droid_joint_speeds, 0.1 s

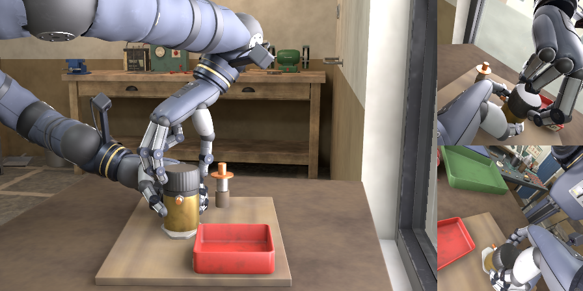R joints 92 7 -103 48 117 -115 -152, 552 -105 104, 0 0 -100, -97 -24 0, 52, tips 15 13 124, 24 79 126, 6 81 126, -10 43 56, -22 42 51. L joints 45 23 -75 102 -7 -44 136, 554 -98 47, 25 -86 -44, -96 -28 1, 44, tips 15 -13 125, 24 -72 125, 7 -73 125, -10 -42 56, -22 -42 51. Torso joints 656. Base. Camera 455 -842 294, 20 96 -20, 98 -21 -1

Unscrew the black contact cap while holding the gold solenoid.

[-0.08, 0.18, 0.20, -0.01, 0.26, 0.19, 0.86, 0.41, 0.000, -0.017, 0.000, 0.001, 0.015, 0.000, 0.001, 0.016, 0.001, 0.000, 0.000, 0.000, 0.000, 0.000, 0.000, 0.00, -0.01, 0.00, 0.00, 0.00, -0.01, 0.00, 0.69, 0.000, 0.000, 0.000, 0.000, 0.000, 0.000, 0.000, 0.000, 0.000, 0.000, 0.000, 0.000, 0.000, 0.000, 0.000, 0.000, 0.000, 0.000, 0.00]
